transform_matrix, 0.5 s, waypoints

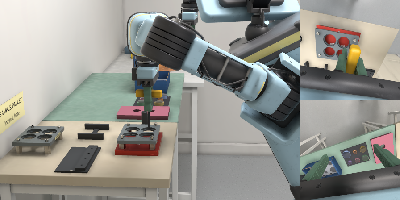R 375 -398 247, 0 0 -100, 0 100 0, 110. L 421 140 141, 0 0 -100, -7 100 0, 15. Base. Camera 127 1398 511, 22 -94 -26, -98 -22 -2
right matrix: -1.000 0.000 0.001 0.375 0.000 1.000 0.000 -0.398 -0.001 0.000 -1.000 0.247; gripper: 0.110
left matrix: -0.997 -0.073 0.004 0.421 -0.073 0.997 -0.002 0.140 -0.003 -0.002 -1.000 0.141; gripper: 0.015
base: 0.000 0.000 0.000

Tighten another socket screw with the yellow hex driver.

left matrix: -0.544 -0.839 0.006 0.410 -0.839 0.544 -0.006 0.152 0.002 -0.009 -1.000 0.129; gripper: 0.000
